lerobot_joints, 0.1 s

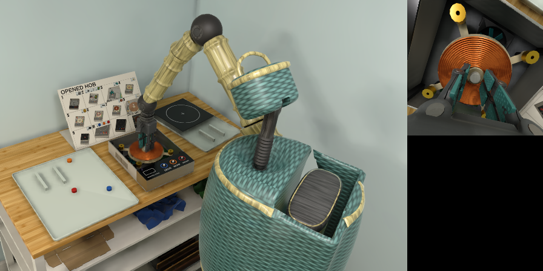R joints 137 11 -4 108 -12 -29 -80, 705 -331 80, 0 0 -100, 99 -17 0, 32. Torso joints 683. Base. Camera -215 926 1233, 37 -74 -57, -86 -50 10
{"j1.pos": 136.7, "j2.pos": 11.1, "j3.pos": -3.6, "j4.pos": 108.0, "j5.pos": -11.9, "j6.pos": -28.6, "j7.pos": -80.0, "grip.pos": 29, "t1.pos": 683.2, "forward.pos": 0.0, "left.pos": 0.0, "turn_left.pos": 0.0}

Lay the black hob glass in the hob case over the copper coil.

{"j1.pos": 138.4, "j2.pos": 11.1, "j3.pos": -3.8, "j4.pos": 108.6, "j5.pos": -12.0, "j6.pos": -29.2, "j7.pos": -79.9, "grip.pos": 29, "t1.pos": 683.3, "forward.pos": 0.1, "left.pos": 0.0, "turn_left.pos": 0.0}
